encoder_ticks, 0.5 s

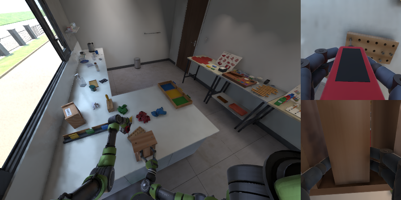R joints -62 -10 70 -92 -86 30, 434 -9 1002, 96 28 0, -28 96 0, 53, tips 0 -36 145, 12 34 145, -12 34 145. L joints -2 17 80 27 -68 135, 621 157 1011, -1 1 -100, 73 -69 -1, 35, tips 0 27 144, 12 -26 146, -12 -25 146. Torso joints 839. Base. Head -6 43. Camera 116 -8 1850, 72 -7 -69, -10 -99 0
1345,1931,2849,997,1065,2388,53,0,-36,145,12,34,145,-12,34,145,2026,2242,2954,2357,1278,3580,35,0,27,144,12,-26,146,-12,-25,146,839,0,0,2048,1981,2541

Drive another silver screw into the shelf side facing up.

1345,1930,2849,996,1065,2388,38,0,2,132,12,2,134,-12,2,135,2019,2241,3100,2334,1151,3654,20,0,-9,126,12,3,135,-12,5,134,839,0,0,2048,1981,2541
